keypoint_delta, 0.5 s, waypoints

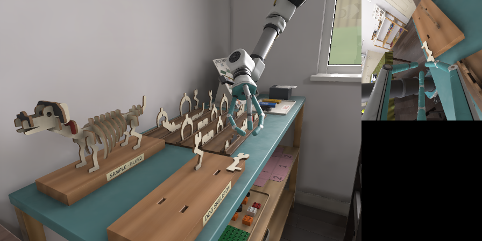R 188 243 667, -8 61 -79, 7 79 61, 22, tips 0 -18 200, 15 8 200, -15 9 200. Base. Camera 342, -1 29 96, 100 5 0

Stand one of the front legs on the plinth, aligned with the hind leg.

R551578500386410512395433482t500500499i500500500m500500500 B500500500
